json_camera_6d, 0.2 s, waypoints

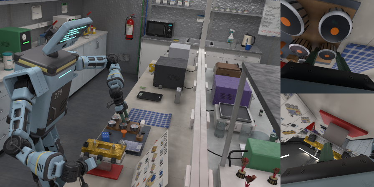R -211 341 1367, 42 3 90, -80 48 36, 0. L -102 185 1964, 33 91 26, 25 -35 90, 54. Base. Camera 953, 9 -93 -37
{"right": {"position": [-0.211, 0.341, 1.367], "rotation": [0.422, 0.878, -0.228, -0.801, 0.478, 0.360], "gripper": 0.000}, "left": {"position": [-0.102, 0.185, 1.964], "rotation": [-0.911, 0.229, 0.344, 0.254, -0.347, 0.903], "gripper": 0.054}, "base": [0.000, 0.000, 0.000]}

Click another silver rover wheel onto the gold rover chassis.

{"right": {"position": [-0.211, 0.341, 1.368], "rotation": [0.422, 0.878, -0.228, -0.801, 0.478, 0.360], "gripper": 0.000}, "left": {"position": [-0.101, 0.173, 1.959], "rotation": [-0.911, 0.229, 0.344, 0.254, -0.347, 0.903], "gripper": 0.044}, "base": [0.000, 0.000, 0.000]}
